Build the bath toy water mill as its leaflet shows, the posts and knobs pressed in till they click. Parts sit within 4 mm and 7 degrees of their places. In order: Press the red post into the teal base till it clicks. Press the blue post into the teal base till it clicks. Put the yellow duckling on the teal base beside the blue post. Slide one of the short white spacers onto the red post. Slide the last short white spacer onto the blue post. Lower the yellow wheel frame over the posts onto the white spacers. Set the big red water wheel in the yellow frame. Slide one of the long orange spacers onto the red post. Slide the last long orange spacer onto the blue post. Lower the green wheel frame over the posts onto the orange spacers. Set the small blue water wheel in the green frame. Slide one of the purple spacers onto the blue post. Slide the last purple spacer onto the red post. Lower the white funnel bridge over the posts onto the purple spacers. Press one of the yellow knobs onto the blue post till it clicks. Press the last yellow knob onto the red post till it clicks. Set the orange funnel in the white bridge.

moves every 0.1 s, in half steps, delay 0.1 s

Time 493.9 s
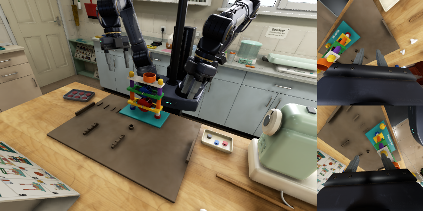C534 R458561409516597480581499558067e450494498 L531566368476597491534500406035e591494435

R400522521
R421518517 L501498503
R449512513
R477504507
R493500503
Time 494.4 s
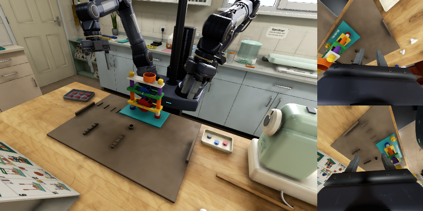C534 R437566413516597480582499558067e448494499 L531566368476597491535500406035e591494435

hold
hold
hold
hold
hold
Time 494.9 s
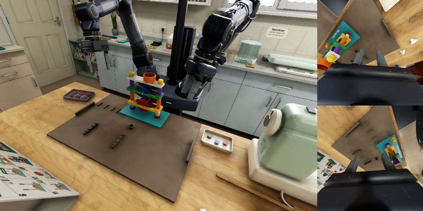C534 R437566413515597480582499558067e448494499 L531566368476597491534500406035e591494435

hold
hold
hold
hold
hold
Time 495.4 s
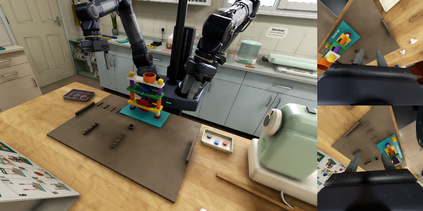C534 R437566413515597480582499558067e448494499 L531566368476597491534500406035e591494435

done
